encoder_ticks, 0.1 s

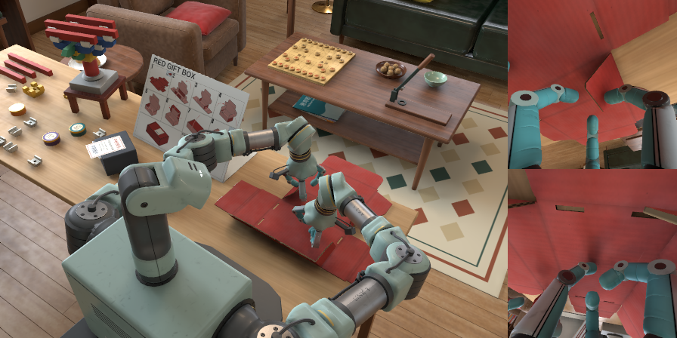R joints 77 16 -89 82 -125 81 68, 566 12 758, 13 27 -95, -90 43 0, 10, tips 0 -1 147, 17 9 108, -16 9 108. L joints 78 14 -78 54 -137 98 102, 671 109 784, 16 -6 -98, -4 100 -7, 43, tips 0 27 132, 26 -15 133, -27 -15 133. Torso joints 264. Base. Camera -249 -412 1806, 59 46 -67, 62 -79 0
2927,2235,1040,2975,624,2968,2818,10,0,-1,147,17,9,108,-16,9,108,2939,2206,1165,2662,484,3158,3205,43,0,27,132,26,-15,133,-27,-15,133,264,0,0,2048

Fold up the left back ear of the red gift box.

2916,2231,1034,2964,622,2962,2815,20,0,-15,154,16,9,108,-16,9,108,2907,2155,1171,2601,476,3110,3216,43,0,28,132,26,-15,133,-27,-15,133,263,0,0,2048
